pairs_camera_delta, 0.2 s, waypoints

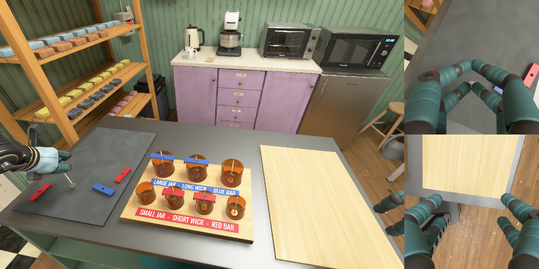R 371 147 321, 0 64 77, 100 0 0, 76, tips 19 -46 131, 19 46 131, -19 46 131, -19 -47 131. L -429 92 564, -13 26 96, 98 -13 16, 0, tips 19 6 130, 19 -7 130, -19 -8 131, -19 8 130. Base. Camera 547, 0 -78 -62

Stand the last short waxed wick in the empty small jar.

R: position x=+0 y=+0 z=+0 rotation rx=+0.0 ry=-0.1 rz=+0.1 grip=+1 thumb thumb_x=+0 thumb_y=+0 thumb_z=+0 index index_x=+0 index_y=+1 index_z=+0 middle middle_x=+0 middle_y=+1 middle_z=+0 | L: position x=+59 y=-15 z=-23 rotation rx=-0.1 ry=-0.4 rz=-0.3 thumb thumb_x=+0 thumb_y=-2 thumb_z=-1 index index_x=+0 index_y=+4 index_z=-2 middle middle_x=+0 middle_y=+4 middle_z=-2 ring ring_x=+0 ring_y=-4 ring_z=-2 | base forward=+0 left=+0 turn_left=+0.0
